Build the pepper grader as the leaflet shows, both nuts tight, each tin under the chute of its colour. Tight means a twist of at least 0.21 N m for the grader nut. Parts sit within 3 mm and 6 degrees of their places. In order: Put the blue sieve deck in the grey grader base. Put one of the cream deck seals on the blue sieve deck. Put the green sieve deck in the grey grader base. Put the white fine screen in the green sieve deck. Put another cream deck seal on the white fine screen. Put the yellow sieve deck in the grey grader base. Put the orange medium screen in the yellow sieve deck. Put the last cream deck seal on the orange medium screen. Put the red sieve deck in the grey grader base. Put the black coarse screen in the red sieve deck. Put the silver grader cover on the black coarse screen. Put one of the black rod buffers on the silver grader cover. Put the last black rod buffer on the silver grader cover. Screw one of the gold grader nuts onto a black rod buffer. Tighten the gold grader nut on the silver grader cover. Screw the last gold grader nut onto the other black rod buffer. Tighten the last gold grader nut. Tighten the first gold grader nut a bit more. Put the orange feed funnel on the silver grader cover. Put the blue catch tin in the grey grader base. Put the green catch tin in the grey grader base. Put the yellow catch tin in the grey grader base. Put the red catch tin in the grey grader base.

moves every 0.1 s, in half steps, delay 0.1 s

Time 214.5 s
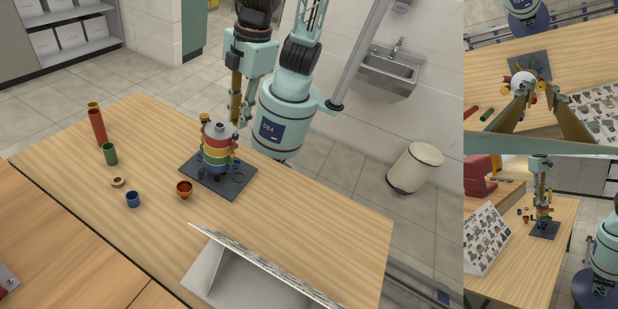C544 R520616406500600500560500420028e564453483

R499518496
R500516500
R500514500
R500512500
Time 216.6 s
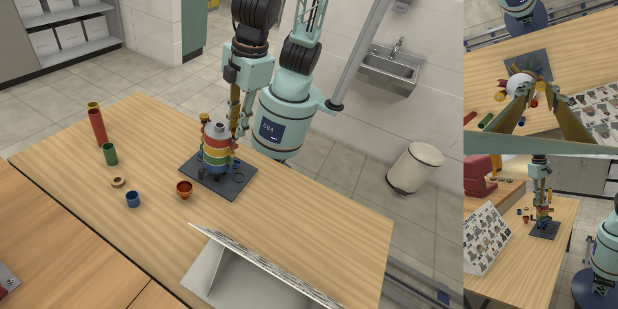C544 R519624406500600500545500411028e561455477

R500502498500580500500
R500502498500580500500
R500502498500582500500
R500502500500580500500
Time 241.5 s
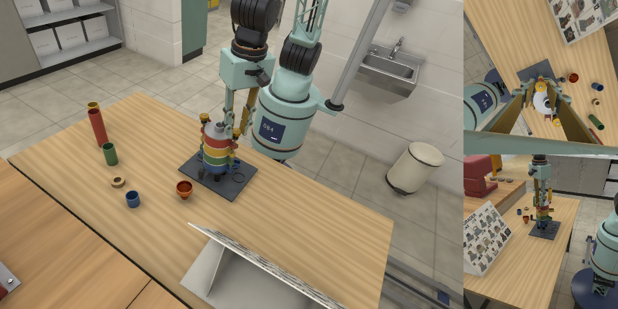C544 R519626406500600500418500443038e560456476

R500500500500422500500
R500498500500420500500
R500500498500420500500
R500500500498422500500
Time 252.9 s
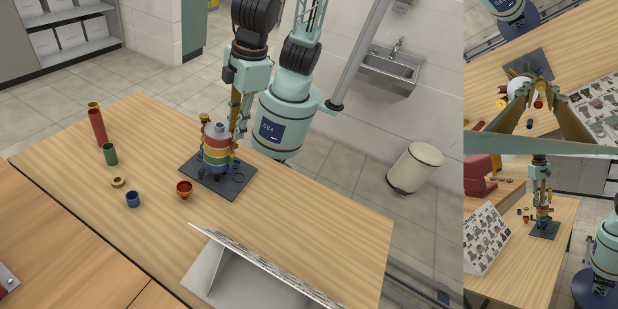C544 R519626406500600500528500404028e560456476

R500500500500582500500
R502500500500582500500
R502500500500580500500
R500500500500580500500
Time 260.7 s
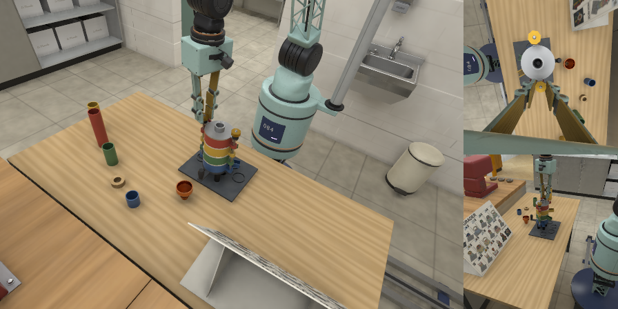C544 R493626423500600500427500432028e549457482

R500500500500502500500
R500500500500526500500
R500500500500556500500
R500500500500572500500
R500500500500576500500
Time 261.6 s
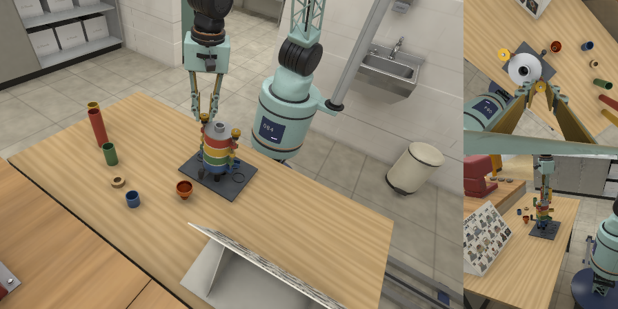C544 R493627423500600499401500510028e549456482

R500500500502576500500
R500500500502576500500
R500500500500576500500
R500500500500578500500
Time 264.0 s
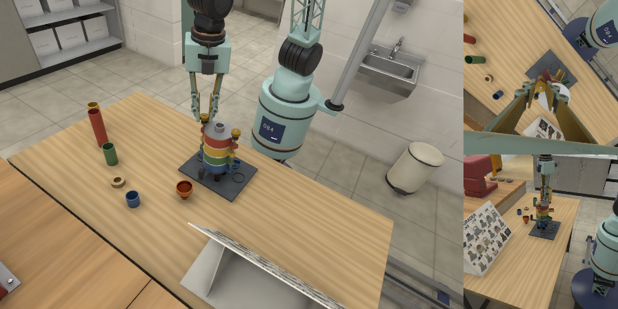C544 R493627423500600500600500508028e549457482

hold
R500500498500504500514
R500500498500504500511
hold
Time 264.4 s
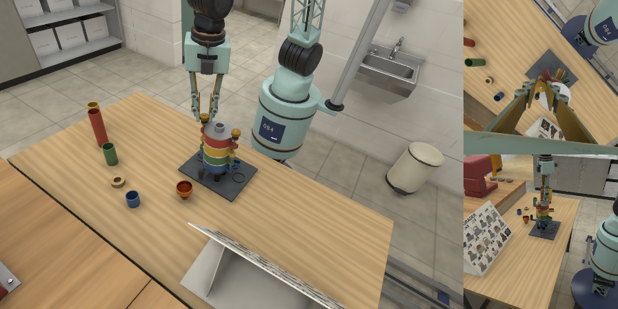C544 R493627422500600500600500507031e549457481

hold
hold
hold
R500486500500500500512
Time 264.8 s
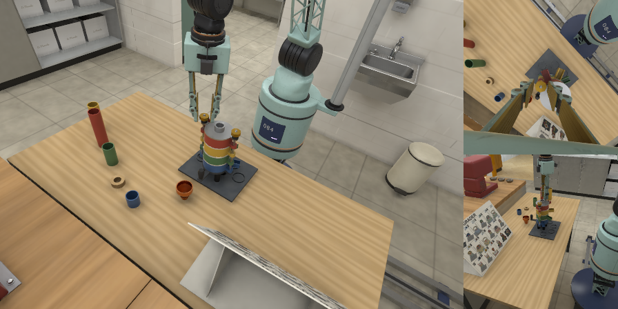C544 R493627422500600500600500506039e549457481

R500470498
R494446485500504500500
R487440464500508500500
R477472429500514500500
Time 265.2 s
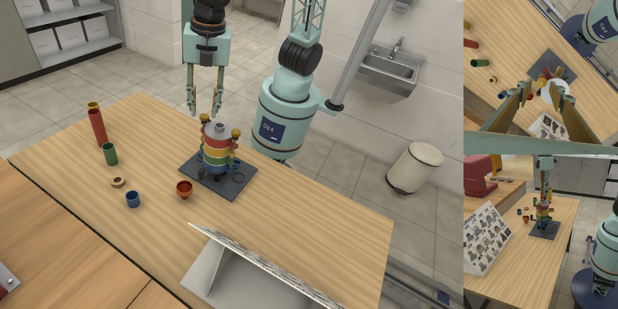C544 R492617419500600500600500503051e553455485

R466518401500520498500
R463562396501520498500
R471584410500518500500
R476604424496514501500
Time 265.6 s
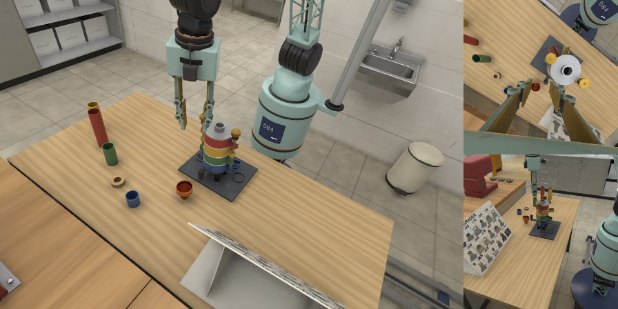C544 R485626399501600502599499489051e541464466

R479612437496512501500
R483612453495510503500
R489604462495508503500
R494584477
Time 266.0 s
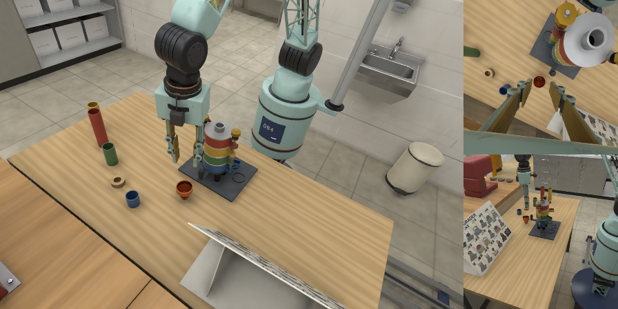C544 R482650388501600502598499481051e529476447

R494564485495502503500
R499542494
R500528498
R500518500
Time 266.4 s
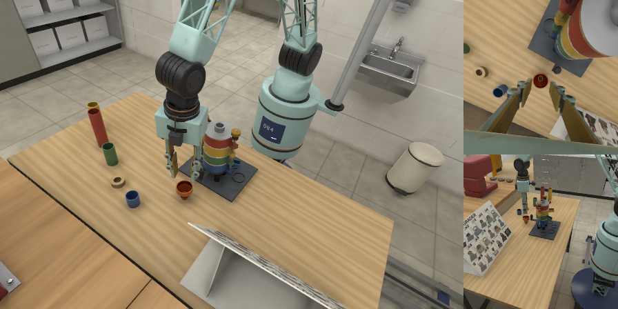C544 R482660386500600500598500480051e525481442

R500510500
R500504500
hold
hold
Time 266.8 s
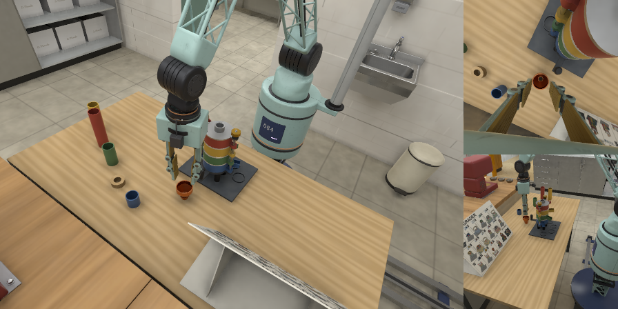C544 R481661386500600500598500480051e525482441

hold
R500508500500500500524
R500516500
R500522498
R500522500
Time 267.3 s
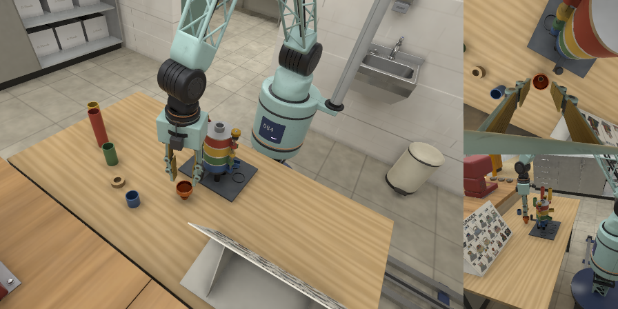C544 R481664386500600500598500480073e524483440

R500526500
R500530500
R500534500
R500536500
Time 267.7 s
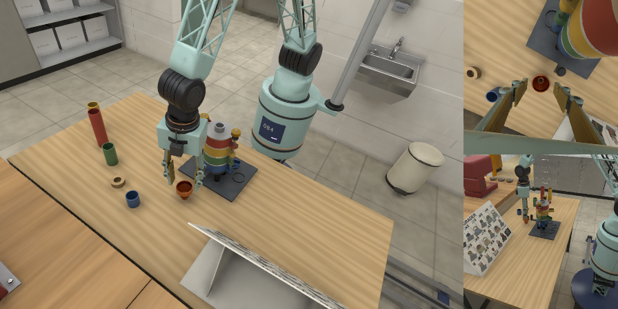C544 R481670385500600500598500480075e521487436

R500530500
R500522500
R500512500
R500508500
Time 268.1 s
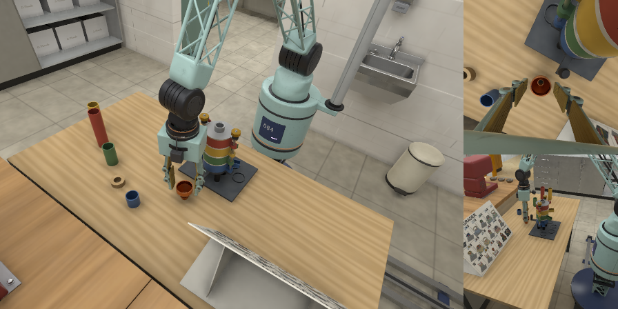C544 R481676385500600500598500480075e519490434

R500504500
hold
R500502500
hold
hold
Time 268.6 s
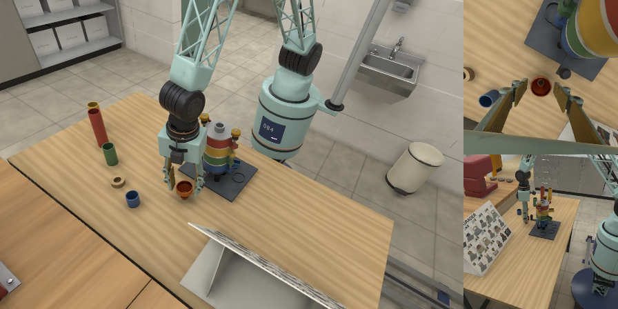C544 R481676385500600500598500480075e519490434

hold
R500500500500500500473
hold
hold
hold
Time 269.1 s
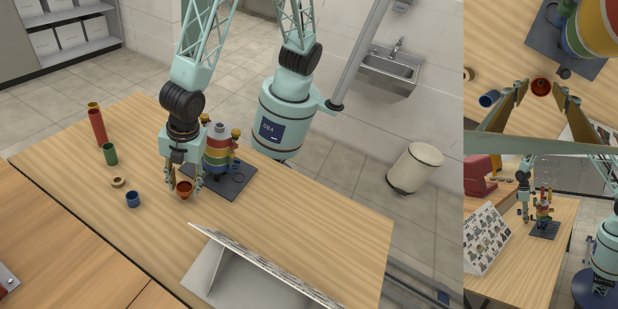C544 R481676385500600500598500480057e519490434

hold
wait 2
R500500500500500500490
hold
hold
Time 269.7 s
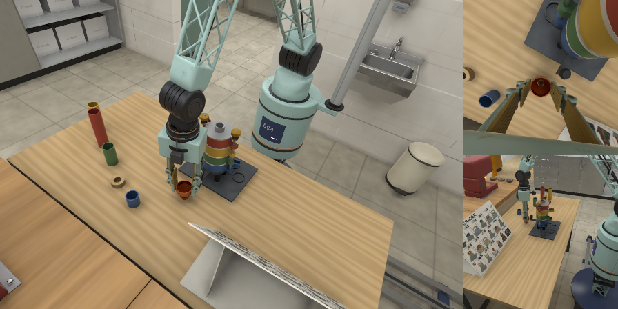C544 R481676385500600500598500480056e519490434

hold
hold
R500484500
R500466500
R500434500
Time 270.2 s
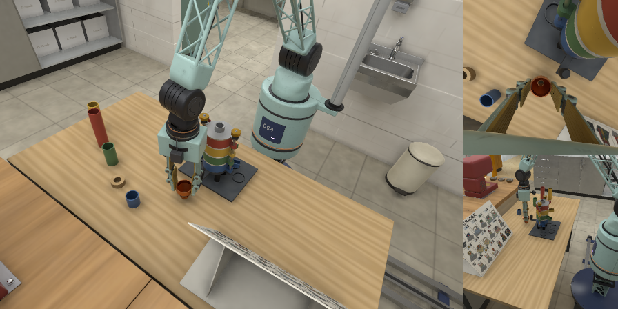C544 R481673386500600499598500480056e520488435

R500406500
R503382503
R503376505
R511374512
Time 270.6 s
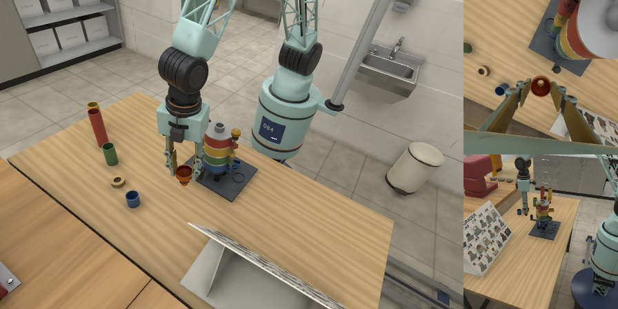C544 R482650386499600499598501480056e530476448

R522374524
R533380537
R542386548
R547394553
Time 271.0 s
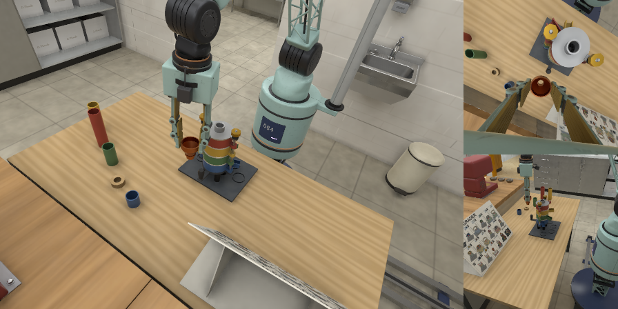C544 R488624393499600498598501480056e544463466

R553400557
R559418566
R562440572
R553470561
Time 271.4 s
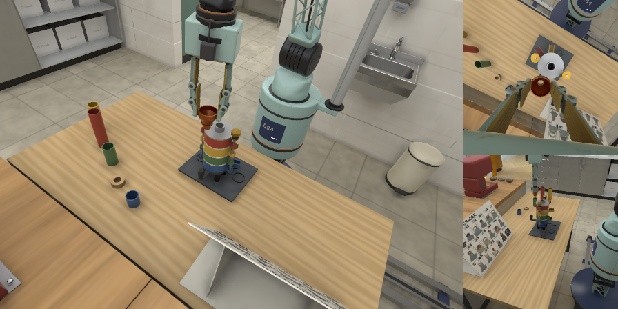C544 R500606407498600498598501480056e560453486

R542492546
R524510525
R511518514
R503516503
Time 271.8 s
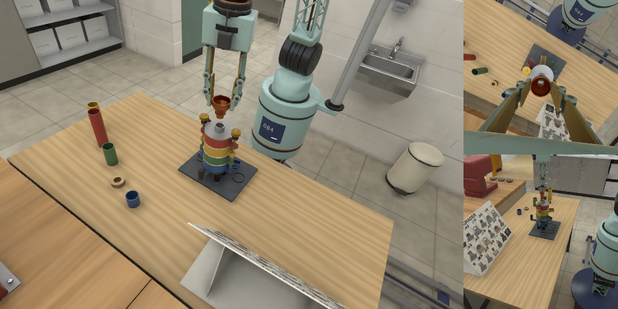C544 R506607414499600499598500480056e564452491

R500510502
R500506500
hold
hold
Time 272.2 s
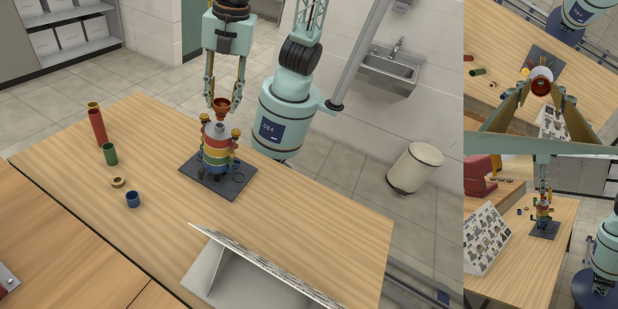C544 R506608414500600500598500480056e563452489

hold
R500510502
R500520502
R500528500
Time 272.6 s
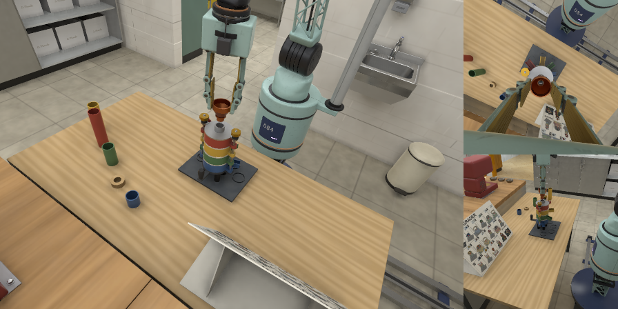C544 R506610414500600500598500480056e562452488

R500530500
R500528500
R500524500
R500516500
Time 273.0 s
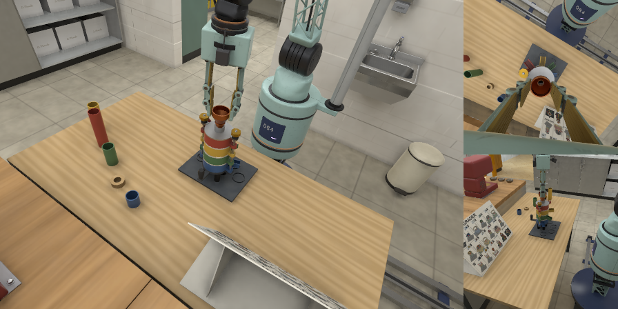C544 R506616414500600500598500480056e560454485

R500508500
R500502500
hold
hold
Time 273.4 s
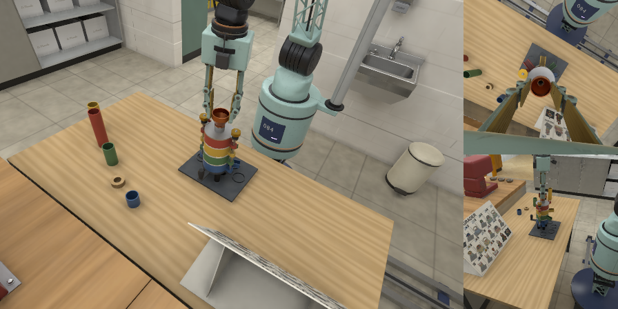C544 R506618414500600500598500480056e559454484

hold
R500500500500500498515
R500500500500500498514
R500500500
hold
